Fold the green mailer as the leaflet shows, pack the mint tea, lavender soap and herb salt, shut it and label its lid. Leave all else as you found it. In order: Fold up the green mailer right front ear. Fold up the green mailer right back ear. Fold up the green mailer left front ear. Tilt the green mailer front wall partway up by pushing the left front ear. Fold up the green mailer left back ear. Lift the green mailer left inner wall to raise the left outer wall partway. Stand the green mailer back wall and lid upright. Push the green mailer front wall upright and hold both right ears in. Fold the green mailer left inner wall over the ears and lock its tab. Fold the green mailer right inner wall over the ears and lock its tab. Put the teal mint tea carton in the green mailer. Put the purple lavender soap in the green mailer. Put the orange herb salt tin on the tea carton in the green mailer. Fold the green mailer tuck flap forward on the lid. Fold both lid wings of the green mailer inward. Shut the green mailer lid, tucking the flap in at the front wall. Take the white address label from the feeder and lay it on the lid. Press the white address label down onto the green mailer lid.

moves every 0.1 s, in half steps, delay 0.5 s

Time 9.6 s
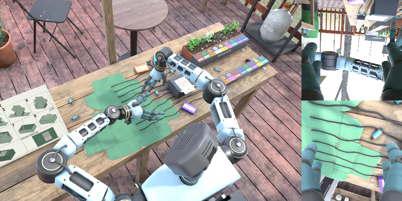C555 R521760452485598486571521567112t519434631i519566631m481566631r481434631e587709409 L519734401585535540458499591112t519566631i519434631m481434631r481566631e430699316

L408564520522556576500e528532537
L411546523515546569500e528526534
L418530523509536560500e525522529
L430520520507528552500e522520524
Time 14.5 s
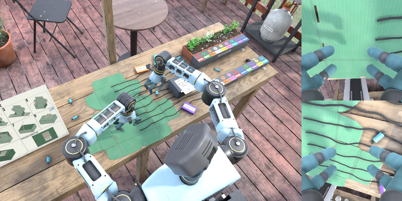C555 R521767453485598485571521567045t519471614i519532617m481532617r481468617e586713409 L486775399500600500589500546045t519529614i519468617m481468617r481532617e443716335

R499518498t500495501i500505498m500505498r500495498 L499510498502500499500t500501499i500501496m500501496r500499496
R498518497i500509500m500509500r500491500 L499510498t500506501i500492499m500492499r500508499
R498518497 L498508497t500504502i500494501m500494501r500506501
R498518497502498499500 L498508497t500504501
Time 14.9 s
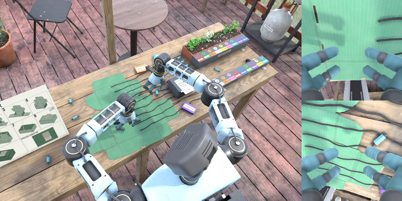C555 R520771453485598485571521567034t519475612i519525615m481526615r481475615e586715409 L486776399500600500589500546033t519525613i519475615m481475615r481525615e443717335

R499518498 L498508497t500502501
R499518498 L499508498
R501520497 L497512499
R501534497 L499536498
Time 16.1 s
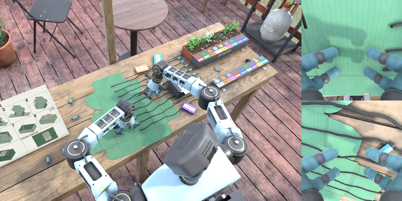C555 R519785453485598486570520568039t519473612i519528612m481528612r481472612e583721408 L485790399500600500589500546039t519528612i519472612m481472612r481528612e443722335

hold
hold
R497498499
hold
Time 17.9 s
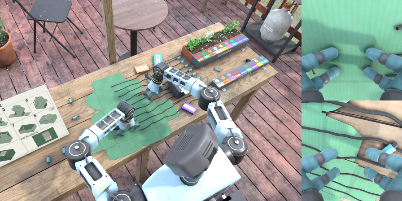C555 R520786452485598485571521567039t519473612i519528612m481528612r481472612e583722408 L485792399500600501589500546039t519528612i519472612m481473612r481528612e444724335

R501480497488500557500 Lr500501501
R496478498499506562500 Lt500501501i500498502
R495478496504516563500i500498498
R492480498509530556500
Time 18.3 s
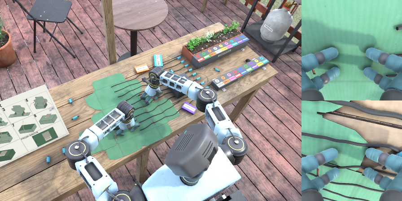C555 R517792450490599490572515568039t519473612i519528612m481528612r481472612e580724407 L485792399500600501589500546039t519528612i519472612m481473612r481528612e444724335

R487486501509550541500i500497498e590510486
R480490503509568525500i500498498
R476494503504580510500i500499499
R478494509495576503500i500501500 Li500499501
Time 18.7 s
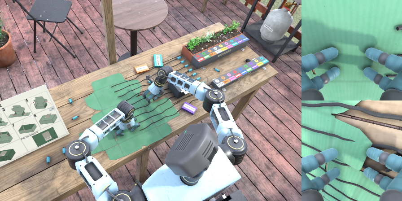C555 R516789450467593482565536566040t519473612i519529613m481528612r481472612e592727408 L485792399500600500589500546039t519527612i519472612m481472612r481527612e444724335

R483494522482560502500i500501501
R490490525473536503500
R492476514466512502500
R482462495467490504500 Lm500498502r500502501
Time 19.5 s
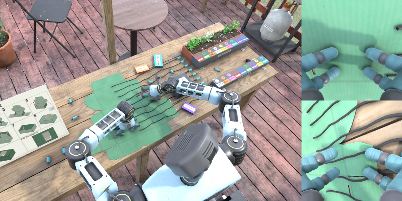C555 R510785454441578519580556519039t519473612i519528612m481528612r481472612e608726407 L485792399500600500589500546039t519528612i519472612m481472612r481528612e444724335

R426490454499470506500 Lt500502500
R429510457500478500500
R434522463500490500500
R443548470
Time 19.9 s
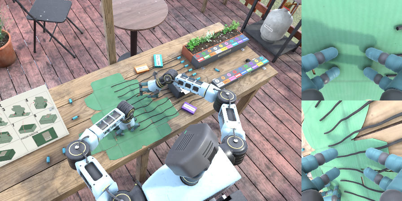C555 R506778452438578501577561517039t519473612i519528612m481528612r481472612e602726408 L485792399500600501589500546039t519528612i519472612m481472612r481528612e444724335

R451588471
R471558483
R499464506500502500500
R535394511497500499500
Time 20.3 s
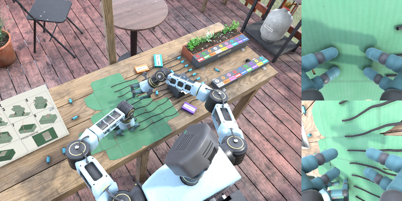C555 R493775445436576488571564529039t519473612i519528612m481528612r481472612e592727408 L485792399500600500589500546039t519528612i519472612m481472612r481528612e444724335

R574396494495492496500
R599428473491486494500
R610450461490480492500
R614458457490480492500
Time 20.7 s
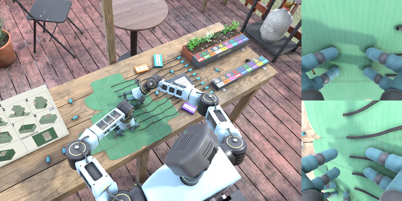C555 R485786440437576487571564530039t519473612i519528612m481528612r481472612e583732406 L485792399500600500589500546039t519528612i519472612m481472612r481528612e444724335

R616462451492480491500 Lm500497502
R613478443494484490500e598478483
R605504430498492485500e598480476
R597526418501500483500e596488468
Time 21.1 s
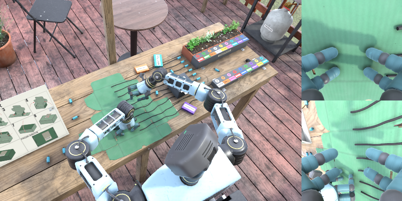C555 R494770439438577484571563530039t519473612i519528612m481528612r481472612e594725408 L485792399500600500589500546039t519528612i519472612m481472612r481528612e444724335

R590538410504504483500
R585548414505510478500
R580566421509518466500
R572582434512528455500
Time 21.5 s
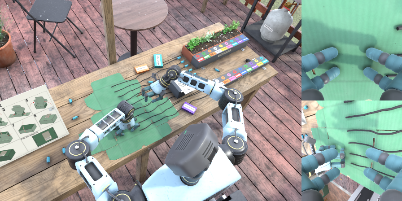C555 R514764431444579475571561535039t519473612i519528612m481528612r481472612e611722407 L485792399500600500589500546039t519528612i519472612m481472612r481528612e444724335

R561594447515536445500 Lr500503502
R544578465515532453500
R524546482510520470500
hold
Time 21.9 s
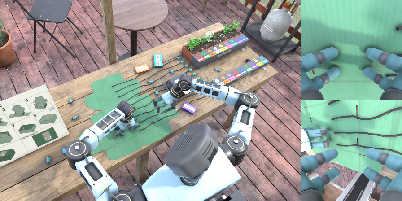C555 R530769417451585479577553535039t519473612i519528612m481528612r481472612e628720401 L485792399500600500589500546039t519528612i519472612m481472612r481528612e444724335

hold
hold
hold
hold
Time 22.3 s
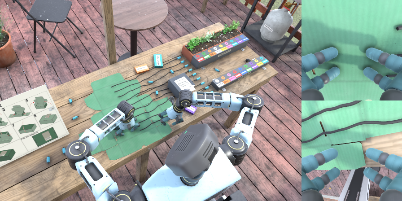C555 R542784408474596493594526523039t519473612i519528612m481528612r481472612e631721399 L485792399500600500589500546039t519528612i519472612m481472612r481528612e444724335

R499500498
R499502498
Lm500497503
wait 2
R495522503502498492500
R493540507503496486500
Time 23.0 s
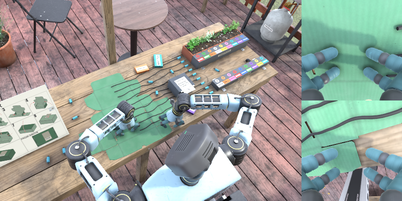C555 R543787407480598496596521520039t519473612i519528612m481528612r481472612e630721399 L485792399500600500589500546039t519528612i519472612m481472612r481528612e444724335

R484536501 Lt500501501i500500501
R478514490 Lt500501500
R481498488
R489498493501500502500 Lt500501500m500497502
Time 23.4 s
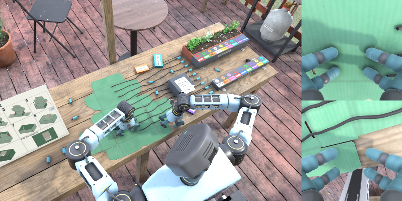C555 R543787407480598496596521520039t519473612i519528612m481528612r481472612e630722400 L485792399500600500589500546039t519528612i519472612m481472612r481528612e444724335

Lt500501500
Lt500501500
Lt500501500
R497500499498500504500 Lt500500499
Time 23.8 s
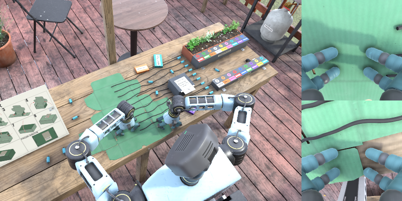C555 R541792407486599497597515521039t519473612i519527612m481527612r481472612e624724402 L485792399500600500589500546040t519528612i519472612m481472612r481528612e444724335

R496494498493502516500 Lt500499500
R496488498486502527500 Lt500500501
R498484497470500535500 Lt500501500
R496482498458496535500
R494484499465496524500m500498498
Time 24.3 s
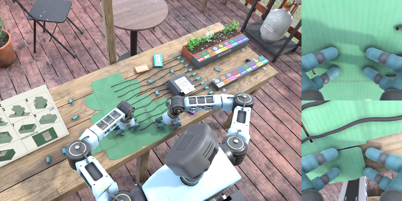C555 R540792407485599497596515522039t519473612i519528612m481528612r481472612e623724402 L485792399500600500589500546040t519528612i519472612m481472612r481528612e444724335

Rm500497498 Lr500504501
R494496499493500504500
Rm500497497 Li500501500
Rm500496497
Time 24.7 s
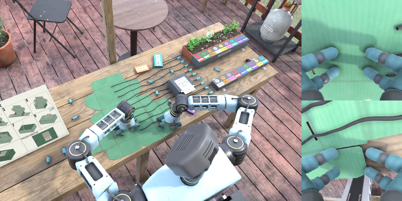C555 R540790406473596489594529520039t519473612i519528612m481529613r481472612e629724400 L485792399500600500589500546039t519527612i519472612m481472612r481528612e444724335

R496498498497500502500
R493494497483494511500m500496496
R491488494467484518500
R488488489461464517500e464514518
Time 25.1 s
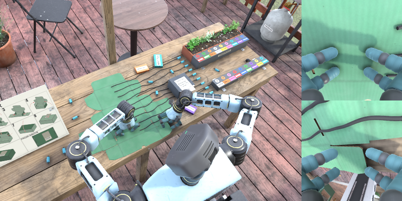C555 R540788406464590474590541517039t519473612i519528612m481530614r481472612e631724398 L485792399500600500589500546039t519527612i519472612m481472612r481528612e444724335

R488490481469444510500m500497497 Lm500498501r500503501
R488492477484428505500m500498498
R491494475496426505500 L501512497502498499500
R492496479502446503500m500499500
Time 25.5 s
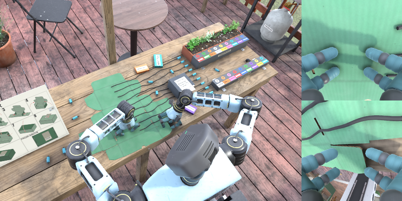C555 R540788406463588470589543516039t519473612i519528612m481529613r481472612e631725398 L485792399500600500589500546039t519527612i519472612m481472612r481528612e444724335

hold
Rm500500501 Li500499500
Rm500501501
Rm500501502
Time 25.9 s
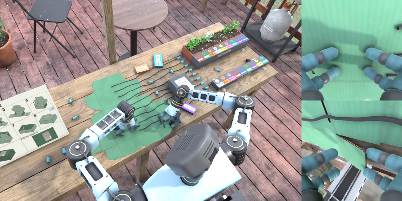C555 R539786403469577445579553531039t519473612i519528612m481526610r481472612e623727402 L485792399500600500589500546039t519527612i519472612m481472612r481528612e444724335

R499500494500498500500i500499499m500501502
R504500483504488507500m500502502 Lr500504502
R508498471508478516500 Li500499501
R505484473514486526500m500502502 Lt500501501m500498502
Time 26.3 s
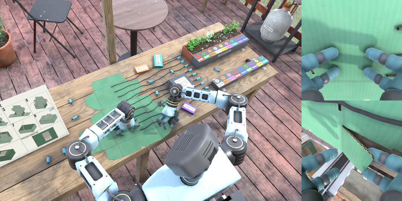C555 R539785401482578439568554549039t519473612i519528613m481526610r481472612e617728404 L485792399500600500589500546038t519527612i519473612m481472612r481528612e444724335

R493468481517502532500i500498498
R476456484514518526500
R459452481507526519500
R444454474499530513500m500499499
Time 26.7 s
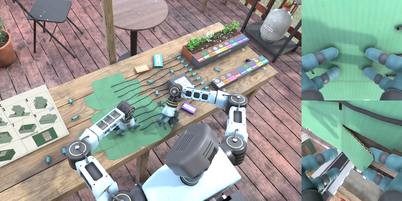C555 R539785400482578439567555551040t519473612i519529613m481527611r481472612e617728404 L485792399500600500589500546038t519527612i519473612m481472612r481528612e444724335

R431464470494530509500
R424482465494530506500 Li500498501
R423500463497526502500
R428516465e454510517
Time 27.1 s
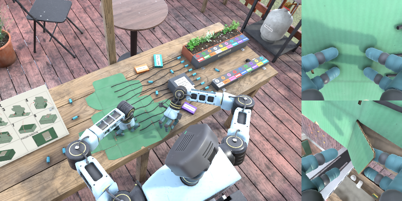C555 R538781397471579446556559557039t519473612i519528612m481528613r481472612e625727401 L485792399500600500589500546038t519527612i519473612m481472612r481528612e444724335

R437530467501506502500e447512517
R445568473i500500501
R458586479i500501501
R488516489
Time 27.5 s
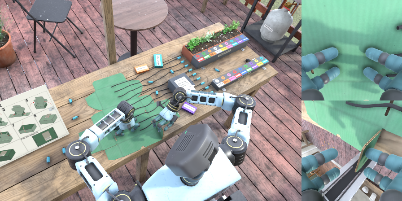C555 R527775392457577452562563546038t519473612i519527611m481528612r481472612e624726402 L485792399500600500589500546038t519527612i519473612m481472612r481528612e444724335

R520424502503500501500
R535392537507504503500i500503502
R537414574508510502500
R533444602508516502500 Li500497501
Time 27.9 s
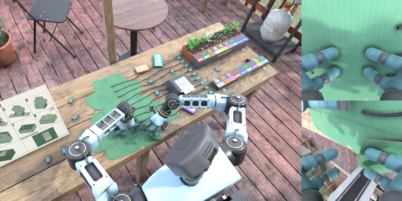C555 R515780387454576454565564541038t519473612i519526611m481527612r481472612e616729404 L485792399500600500589500546039t519528612i519473612m481472612r481528612e444724335

R531456613508518502500
R528460617510518501500 Lm500497502
R525466619512516500500
R512488620513508494500 Lt500502500
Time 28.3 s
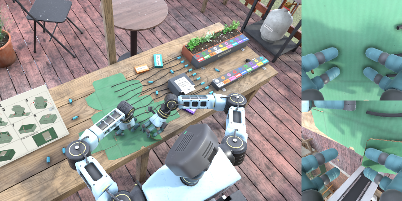C555 R515775387453577456565564542038t519473612i519527612m481527612r481472612e617727404 L485792399500600500589500546039t519528612i519473612m481472612r481528612e444724335

R498512621513500487500e447488521
R486532620513492483500 Lt500502501i500497502
R481544616513488480500
R483558608519482474500
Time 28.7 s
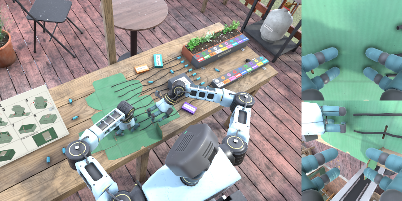C555 R521766406448578465568562539039t519473612i519528612m481527612r481472612e622723403 L485792399500600500589500546039t519528612i519472612m481472612r481528612e444724335

R484572599525478468500
R489588587532472461500
R492592574534470460500
R496566547528476469500 Lm500497503
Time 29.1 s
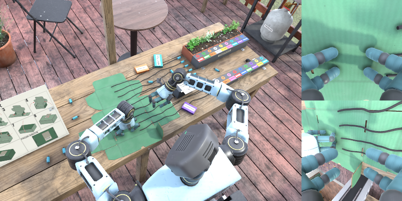C555 R522766427452583471572556542039t519473612i519528612m481527612r481472612e615721406 L485792399500600500589500546039t519528612i519472612m481472612r481528612e444724335

R499534522
hold
hold
Lr500504502
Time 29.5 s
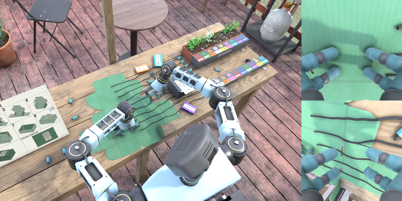C555 R519778446470593477573538557039t519473612i519528612m481527612r481472612e594722409 L485792399500600500589500546039t519528612i519472612m481472612r481528612e444724335

R499504498
R498524497504504495500
R496542493509506492500
R485536488510504489500
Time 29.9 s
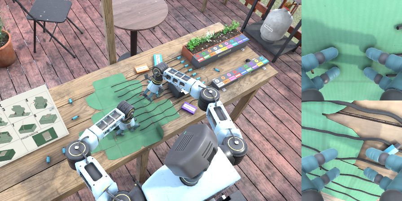C555 R520787452485598485571521567039t519473612i519528612m481527612r481472612e583723408 L485792399500600500589500547039t519528612i519472612m481472612r481528612e444724335

R477514486 Lt500501500
R484496489493498511500
R494488494481498531500
R498484497484500550500
